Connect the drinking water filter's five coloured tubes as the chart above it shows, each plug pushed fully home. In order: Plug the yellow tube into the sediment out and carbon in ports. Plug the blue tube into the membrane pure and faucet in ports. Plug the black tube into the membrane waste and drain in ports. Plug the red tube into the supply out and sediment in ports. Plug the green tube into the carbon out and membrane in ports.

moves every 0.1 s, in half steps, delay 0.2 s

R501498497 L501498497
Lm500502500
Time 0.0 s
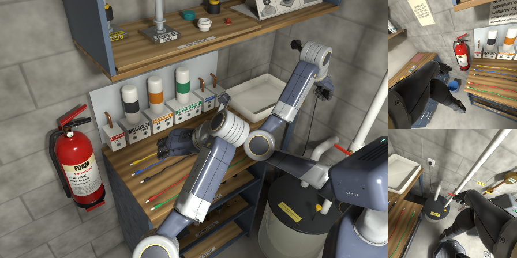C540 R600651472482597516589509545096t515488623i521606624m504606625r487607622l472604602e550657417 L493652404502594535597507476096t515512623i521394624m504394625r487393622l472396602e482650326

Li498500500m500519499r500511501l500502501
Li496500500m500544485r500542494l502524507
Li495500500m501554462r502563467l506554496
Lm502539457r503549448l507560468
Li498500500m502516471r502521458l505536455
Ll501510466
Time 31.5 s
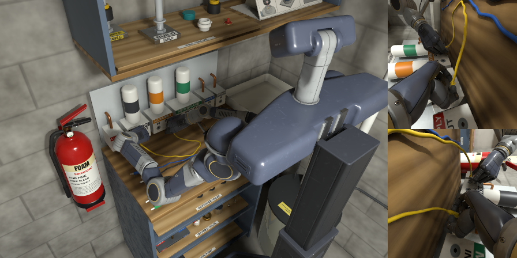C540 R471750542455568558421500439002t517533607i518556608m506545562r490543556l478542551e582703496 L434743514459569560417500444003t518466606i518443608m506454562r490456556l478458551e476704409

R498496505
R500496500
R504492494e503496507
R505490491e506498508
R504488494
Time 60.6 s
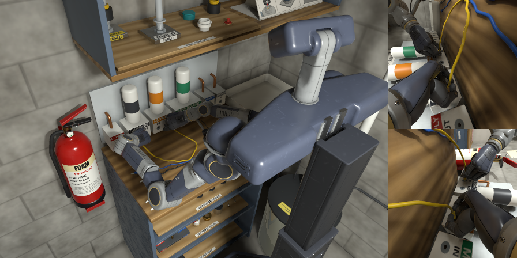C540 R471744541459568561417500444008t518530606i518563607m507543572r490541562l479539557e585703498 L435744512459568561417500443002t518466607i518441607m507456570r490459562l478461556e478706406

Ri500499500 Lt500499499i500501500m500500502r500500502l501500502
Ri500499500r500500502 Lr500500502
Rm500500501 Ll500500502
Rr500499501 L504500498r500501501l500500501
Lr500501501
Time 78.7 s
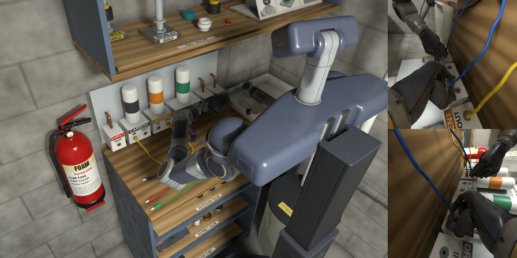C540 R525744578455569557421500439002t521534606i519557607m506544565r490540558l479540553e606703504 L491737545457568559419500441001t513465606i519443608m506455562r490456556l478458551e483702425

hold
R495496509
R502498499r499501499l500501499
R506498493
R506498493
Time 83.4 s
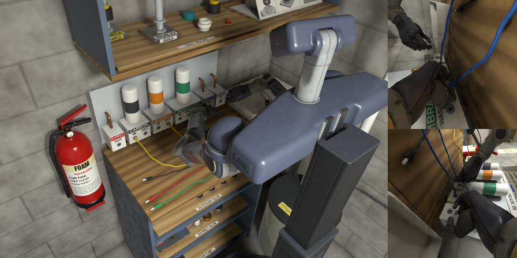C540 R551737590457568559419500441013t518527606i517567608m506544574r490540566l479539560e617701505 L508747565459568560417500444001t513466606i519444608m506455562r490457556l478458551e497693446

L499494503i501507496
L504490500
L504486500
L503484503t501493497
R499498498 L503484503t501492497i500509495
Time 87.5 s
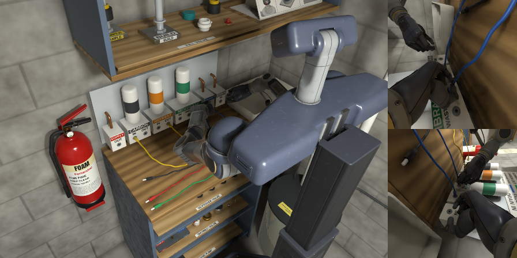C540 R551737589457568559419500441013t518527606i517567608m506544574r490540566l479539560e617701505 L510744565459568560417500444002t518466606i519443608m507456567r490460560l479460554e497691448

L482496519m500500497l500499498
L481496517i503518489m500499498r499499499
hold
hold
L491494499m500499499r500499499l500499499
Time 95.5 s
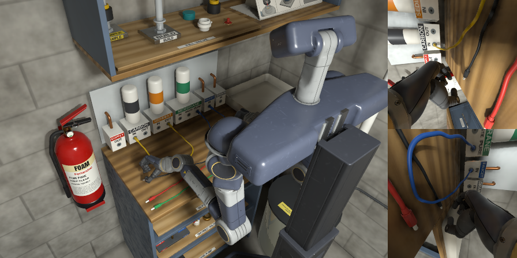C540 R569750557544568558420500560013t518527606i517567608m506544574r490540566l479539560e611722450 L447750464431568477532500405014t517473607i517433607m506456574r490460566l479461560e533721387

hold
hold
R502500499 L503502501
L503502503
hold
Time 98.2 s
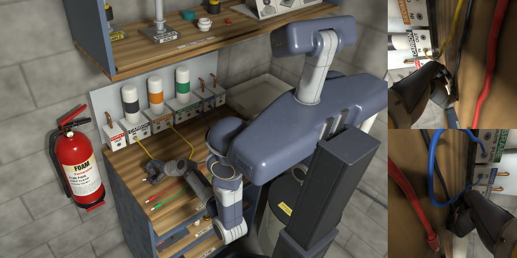C540 R563761555544568559420500560004t517533606i518559608m506544574r490540566l479539560e612722451 L451761469431568477532501405004t517467606i518440608m506456574r490460566l479461560e530722387

Rt502517491i503484490m500500497r500500497l500500497 Lt501490494i502511493m500500498r500500498l500500498
Rt503522486i505479485 Lt503482489i504517488m500500497r500500497l501500497
Rt503522486m500500497r500500497l501500497 Lt503479488i504519487m500500497r500500497
Rm500500497r500500497 Lt503478487i504521487m500500497r500500497l501499497
Rm500500497l501501498 Lm500500497r500500497
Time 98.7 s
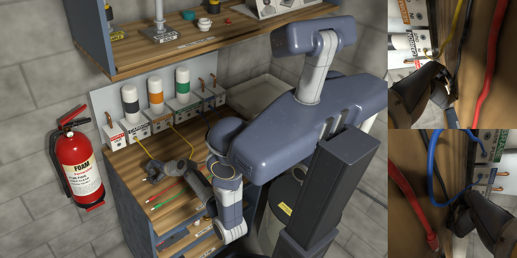C540 R563761555544568559420500560002t517534606i519558608m506544571r490540563l479539557e612722451 L451761469431568477532500405002t517466606i518441607m507456571r490460563l479461557e530722387

R502498499500498500500t503522485i505478485m500500497r500500497l500501498 L502500499i504521486m500500497r500500497l500500498
R498480505500494500500 L504484509498506501500m500500497r500500497l500500498
R496460511500488500500m500500497r500501497l500500498 L508462523500514500500
R494448516500476500500t502520488i504481488m500500497l500501498 L516446537500524500500t502482489i503517489m500500497r500499497l500499498
R491444519500466500500t501515491i503485491m500500497r500501497l500501498 L524444546500534500500t502486492i502513492m500500497l500499498
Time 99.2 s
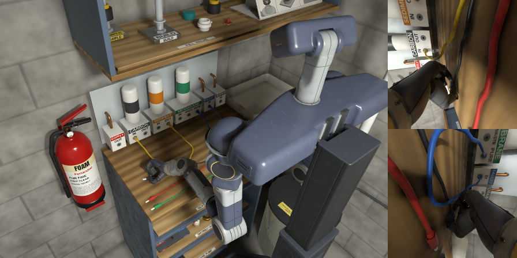C540 R562758556542568560418500557002t518534607i518558608m507544567r490540559l479540554e612722451 L452758471430568479529500404002t517466607i519442608m507456567r490460559l479460554e529722387

R492446521500464500500t501513493i503487493m500500497l500501498 L531446556500538500500t502488493i502512493m500500497l500499498
R490454522500462500500t501515491i503485491m500501498r499501499 L537452565500538500500t502486493i501514492m500499498r499499499l500499498
R489460524500462500500t502518489i504483489l500501499 L542460571500536500500t502484491i500516490
R488464527500462500500t502520487i504481487r499502500e518496553 L546466576502536499500t502486493i502514492m500499499r499498499e437498521
R486470528500464500500t503522486i505480486 L549472579502538499500t502484490i503516490
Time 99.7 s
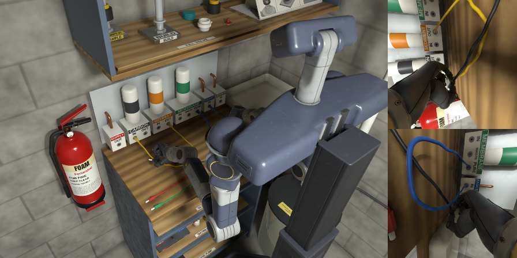C540 R559745562521568570404500528002t518534607i518558609m507545562r490542556l478541551e612722457 L460745487427568502497500400001t517465606i518443608m507456563r490459556l478458551e521722390

R488476527498464501500t503524484i505478484 L549476579500536500500t502486492i503514492
R484482524499464503500 L553480582500536500500t502484491i503515490
R488486527501466502500 L553486582502534499500t502482489i504517489
R486492528500466500500 L553492582501534497500t502480487i504519487
R486494528500466500500 L553496582501534497500t503478485i505521485
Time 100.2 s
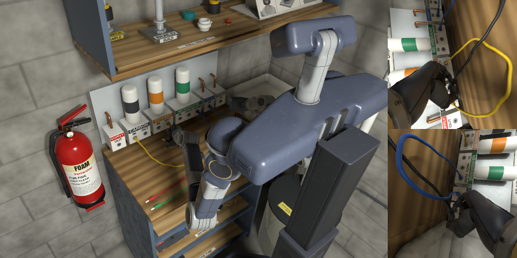C540 R554738571496568573400500494002t518534607i518557608m507545562r489543556l478542550e618719474 L474738511431568526463499407002t518465606i518443608m507455562r490457556l478458550e501719400

R484500529500466500500 L551500583502534499500
R484504529498466501500 L549504583502536499500
R485508530498464501500t501520487i504481488r500500499 L549510583502536499500t502478486
R483514531501464502500i504482488 L546516582502536499500
R483518531501466502500t501516490i503485491 L542520578501536497500
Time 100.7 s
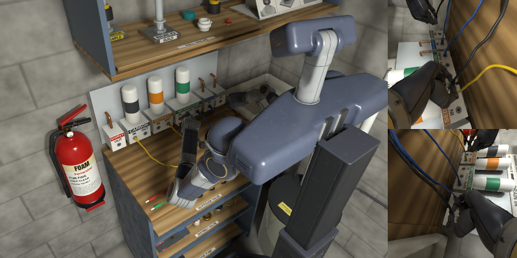C540 R549738579473569567407500462002t519534607i518557608m507545562r489543556l478542550e621710492 L489738535444568547435499424001t519465606i518443608m507455562r490457556l478458550e488709418

R482520529500468500500t500512493i502489493 L535520570502532499500
R485518522500480500500 L524518555502520499500e508460564
R488514514500492500500 L514514538502508499500e522480545
R495506504 L509506516
Lt502480487i505519486
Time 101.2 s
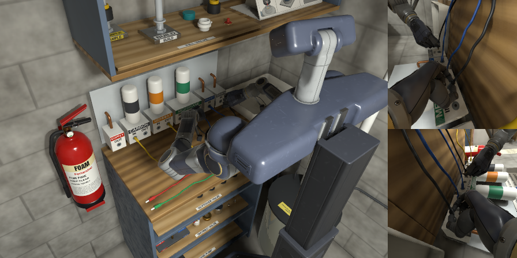C540 R544744588456569558420499440002t518534607i518557609m507545562r490543555l478542550e615700506 L499744556458568560418500443001t518465606i518443608m507455562r490457556l478458550e486696436

Lt501484491i503516490
Lt500488494i502512493m500499499r500499499l500499499
Lt500490495i502511494
L501500497l500500501
Lm500501501
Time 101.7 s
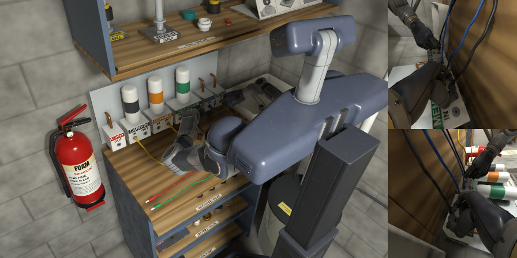C540 R543744588456568558420500440002t518534607i518557609m507545562r490543555l478542550e615700506 L500744557459568560418500443001t517465606i524444608m507454562r490457555l478458550e487696437

R498498496
hold
hold
hold
hold
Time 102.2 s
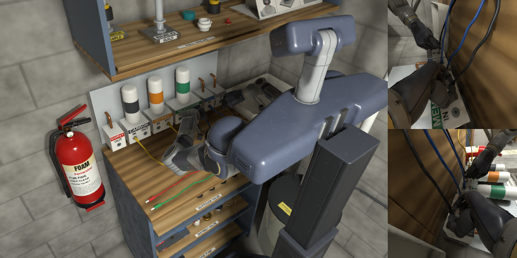C540 R543745588456568558420500440002t518534607i518557609m507545562r490543555l478542550e615700507 L500745557459568560418500443002t517466606i518443608m507455562r490456555l478458551e487696437

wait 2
R497494497t500511494i502490494 L498506496t502490495i502509494r500500501
R493492499t500510495i502490495 L498514494t502491496i502508495
R492494501t501509495i502491495 L497510497t502492496
R493498503 L496502502
R493498505i501492495 L495498504t501493497i500507496
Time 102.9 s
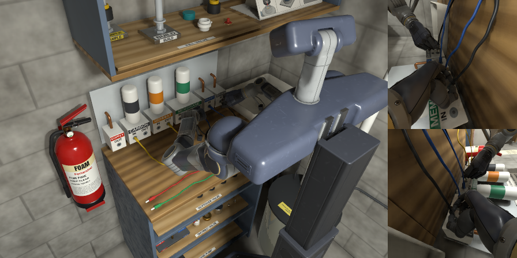C540 R542744588456568558420500440002t518534607i519557609m507545562r490543555l478542550e614700507 L499747557459568560418500443002t517466606i519443608m507455562r490456556l478458551e487696437

R493496505t500508496 L495498504
R493494505 L493496505i501507496
R493492505 L493494505
R493492505t500509495i502491495m500500501 L494492502
R492494506t500511495i502490495 L497492499
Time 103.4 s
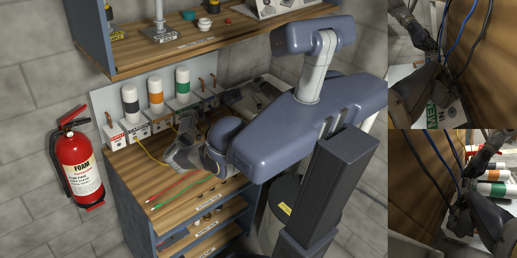C540 R541744590456569558420500440002t518534607i518557608m507545562r490543555l478542550e612697509 L498747559459568560418500443002t518466606i518443608m507455562r490456556l478458551e488695440

R493496505t500512494i502489494 L496488502500500500500t501492496i502508496
Rt500513493i502488493 L494486502t501490496i502509495
Rt501514492i503487492 L494484502t500489495i502510494
Rt501515492i503486492 L494484502t500488494i502512494
L493488503t500487493i502513493
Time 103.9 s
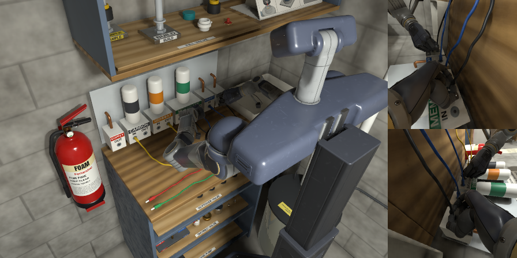C540 R540743591456569558420500440002t518534607i518557608m507545563r490543555l478542550e611696510 L498745559459569560417500444002t519466606i519443608m507455562r490456556l478458551e488694440

L493492505t499486492
hold
Li503514492
L496492500
hold
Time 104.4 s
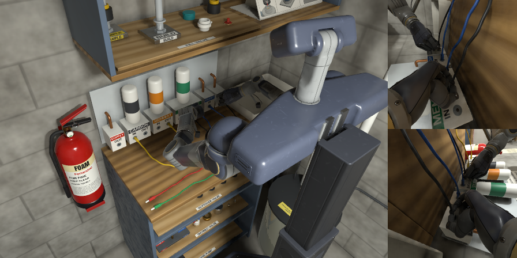C540 R540743591456569558420500439002t518534607i518557608m507545563r490543555l478542550e611696510 L497744560459569560417500444002t519466606i518443609m507455562r490456556l478458551e488693441

Rt500511494i502489494 L496494500t500489495i502511494
R499496498t500504498i501496498 L498494496t500496498i501504498
R502498495t500499500i500501500 L501494493t500501500i500499500
R508500488t500498500i500502500 L509498485t500502500i500498500
R514502481t500496500i500504500 L517502479t500504500i499497500
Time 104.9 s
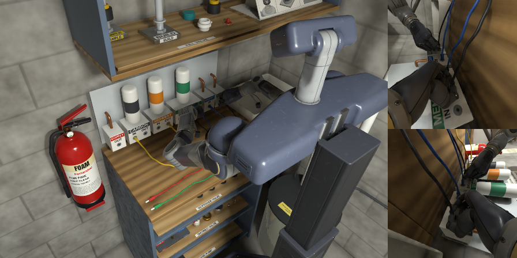C540 R540743591456568558420500440003t519533607i518558608m507545563r490543555l478542550e611697510 L497744560459568560417500444003t519466607i518442609m507455562r490456556l478458551e487693440

R511500484 L514502483t500503501i499497500
Rt500499500r500500501 L507498491t500502500i500498500
Rt499502500i499502500m500499505r500499502l500499501 Lt500499499i500498499m500501505r500500503l500500502
Rm500499506r500498506l500499504 Lt499498499m500501506r500502506l501502505
Rm500500506r500499504l501498507 Lm500500506r500504505l501503504
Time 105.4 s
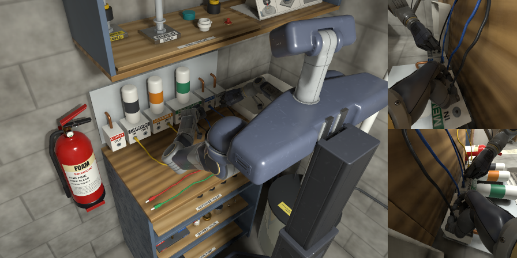C540 R542744589456568558420500440008t518530607i518562608m507544564r490543556l478542551e613699508 L500744558459568560417500444008t519470607i518438609m507455564r490457557l477458552e487695438

Rm500500506r500499506 Lm500500506r500502505l501502504
Rm500500505r500499505l500500502 L499496494m500500505r500500503l500500502
R499496494m500500502l500500502 Lm500501504r500499503l501500502
Rm500500502r500500502 Lm500500502r500500502l500500502
R500498496t500500499 L500498496
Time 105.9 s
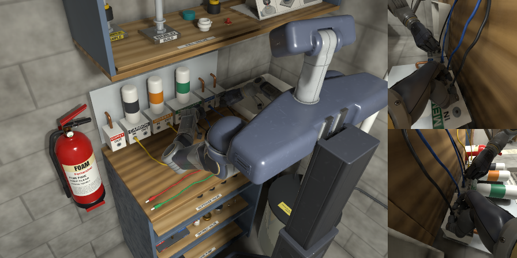C540 R542744589456568558420500440007t518532607i518563608m507544573r490540564l478540557e613699508 L499744558459568560417500444007t518468606i518437608m507456572r490459564l478460557e487695438

Lr500501501l500500501
Rl501499501
hold
Ri500499499 Li500501500
R503498497t500505500i501494499 Lt500495500i501505500
R506500498i501495500 L499498494
R506500498i501495500 Lt500498500i501505500
Rt500498500i500499500 L502498495t500503500i500505500
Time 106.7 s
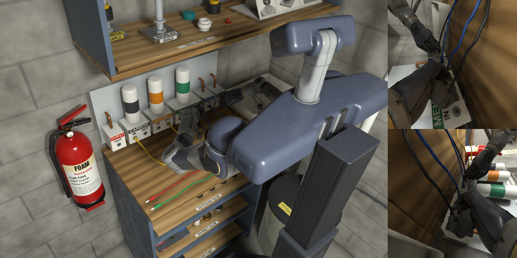C540 R542744589456568558420500440002t518535606i518559608m507544574r490540566l479539559e614699508 L499744557459568560418500443002t518465607i519441608m507456574r490460566l478461559e487695438

Rt501506496i501491495m500500498r500500499l500500499 Lt501497497i501505497
Rt502514491i503484489m500500497r500500497l500500497 Lt501487493i502512492m500500497r500500497l501500498
Rt503520487i505480485m500500497l501500497 Lt503478487i504517486
Rm500500497r500500497 Lt503478486i504519485m500500497r500500497l501499497
R499498498t503521487i505478485m500500497r500500497l501501498 L500496500t503476485i505521485m500500497r500500497
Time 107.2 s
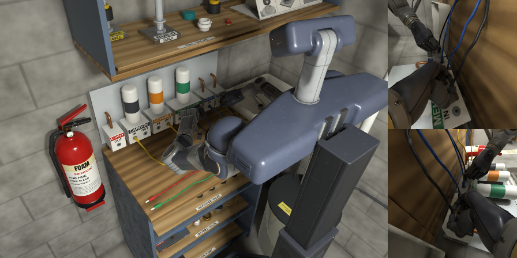C540 R543744589456568558420500440001t518535606i519559608m507544572r490540563l479539557e614699508 L499744557459568560418500443002t518466606i519443608m507456572r490460564l479461558e487696437

R496498502t503521486m500500497l500500498 L497496503m500500497l500500498
R492496506m500500497r500500497l500500498 L492496508m500500497r500500497l500500498
R487496510i505478484m500500497l500500498 L488496514i505521484m500500497l500500498
R485496515m500500497r500501497l500501498 L484496518m500500497r500499497l500499498
R484498518 L481496521
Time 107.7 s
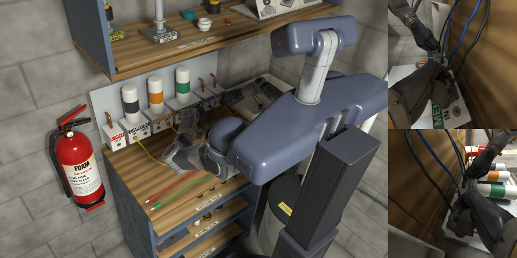C540 R542744589456569558420500439001t519535607i518558608m507544567r490540560l479539554e613698509 L499744558459569560417500444002t520466607i519443608m507456567r490460560l479460554e487694439

R484496518t500522485i504479486m500501497r500501498l500501498 L479496522t499476483i504519487m500500497r500499498l500499498
R484498518 L480498519i503516491m500499498r500499498
R486498517503500501500 L480496519
R486498517t500522485i504479486r500501499l500501499
R491500510 L485496511t498476485i503516493r499498499
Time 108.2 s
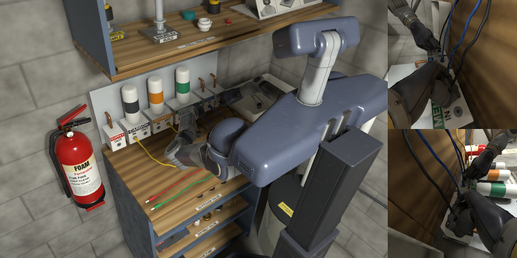C540 R541744590456569558420500439002t521535607i519558607m507545563r490541557l478541551e610695511 L498744560459569560417500444000t523466607i520447603m507455563r490459557l478459552e489693442

R498500501 L491498499
R499502498r499501499 L494498496
R499502498 Lt498475483i503517491l500500499
L493500499
hold
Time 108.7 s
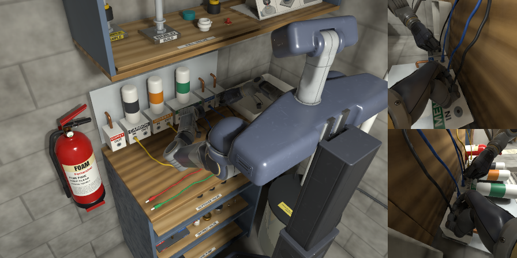C540 R541744591455568558421500439002t521535607i519558608m507545563r490542556l478542550e611697510 L499744560459568560417500444000t523466608i520448604m507455563r490457556l478459551e487694440

Rt500521486i504480487 Lt500475483
Rt500511494i502490495e504494505 L493498499t499478486i503514492m500500501r500500501l500500501e494492502
R499498498t500499500i500499500 L494498496t497490492i500502498m500501505r500500503l501501503
R503490492500506500500t500498500i500502500 L496490486500494500500t495502497i498490502m499501509r501503508l501502507
R509476481500514500500t500497501i499503500 L499476472500486500500t495508500i498486503m499501505r500502506l501501505
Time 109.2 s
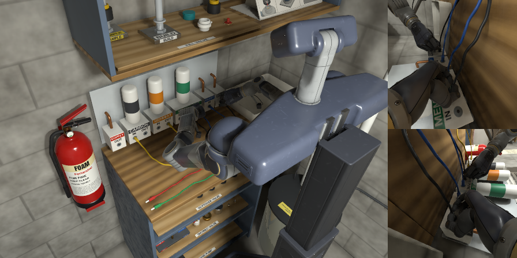C540 R541744591455568558420500439002t521534607i519557608m507545563r490543556l478542550e612697510 L499744559459568560417500444000t523466608i519447605m507456565r490457557l478459552e487693440

R517468469500522500500t500496500i499505500 L500468454500478500500t495510502i498486503m500500502r500501503e488524462
R520470461500528500500t499493501i499508500m500499505r500499502l500499501 L494472440500470500500t498506501i499494501m500500502r500500502l500500502e502538454
R519476457500532500500t497495501m500499506r500498506l501498505 L485476430500464500500m500500504r500500502e516550447
R520482455500532500500t497497499m500500506r500499504l501499504 L475482422500462500500t500500499i500501500r500500502
R519486453500532500500m499500506r500499507l501499506 L465488415501462502500r500500502l501500501
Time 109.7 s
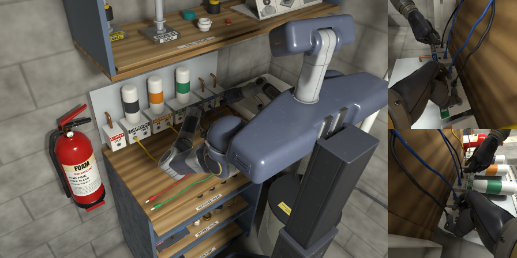C540 R545738585467568565410500455011t520528608i518565608m507544566r490542557l478541551e621707497 L497738549448569551430500429014t517473608i517432608m506457572r490459564l478460558e486702428

R519488453500532500500m499500505 L460492408501462502500
R519492453500532500500r500500504l500499504 L461494404500464500500r500501501
R521494452500530500500r500500502 L461498404498466501500l500501501
R521498452500528500500m500500501 L461502404498468501500
R521502454502528499500 L461504404498470501500
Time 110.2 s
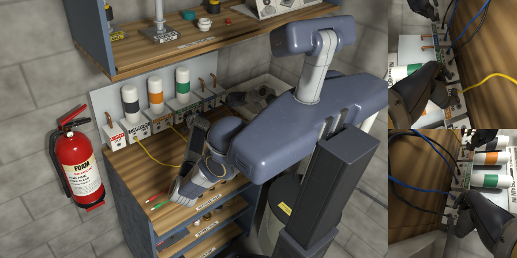C540 R551735572489568572401500485014t518527606i518567608m506544573r490540565l478539559e621718477 L486735524434568531458501409014t517473607i517433608m506457574r490460566l479460559e496716408

R520504455502528499500 L461506404498470501500
R520504455499528498500 L461508404498470501500
R520506455499528498500 L461510406498470501500
R520508455500526500500 L461512406498470501500
R520510455500526500500 L461514406498470501500
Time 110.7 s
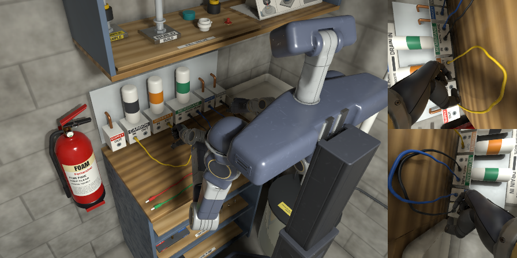C540 R558736559510568572401500514014t518527606i518567608m506544574r490540566l478539559e613722456 L474736495428569509489501401014t517473607i517433608m506457574r490460566l479461560e517722391

R520512455500528500500 L462516407498470501500
R520514455500530500500 L464516407498468501500
R521516454499532498500e469486428 L464518407498466501500e578484488
R522518456501532497500 L465520408498466501500
R521522458502534499500 L466520412498464501500
